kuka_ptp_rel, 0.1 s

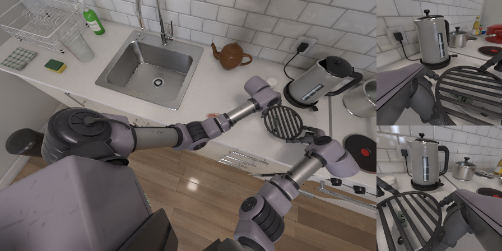R joints 49 -12 52 13 -61 13, 732 -49 960, -1 50 -87, 100 1 0, 69, tips 11 -12 123, 25 98 127, 5 45 63, -12 43 56, -28 40 51. L joints 41 -10 66 8 -64 22, 718 110 960, 8 -49 -87, -99 -16 0, 68, tips 8 11 123, 25 -101 126, 5 -45 63, -12 -43 56, -28 -40 51. Torso joints 489. Base. Camera 188 49 1576, 19 31 -93, 86 -51 0

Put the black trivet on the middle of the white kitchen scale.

R: PTP_REL {A1 -0.11, A2 -0.01, A3 0.16, A4 -0.02, A5 -0.08, A6 0.01}
R: GRIP(53.6)
L: PTP_REL {A1 -0.09, A2 -0.02, A3 0.11, A4 -0.02, A5 -0.04, A6 0.01}
L: GRIP(53.0)
SET_base({forward 9.1, left -25.6, turn_left 1.46})
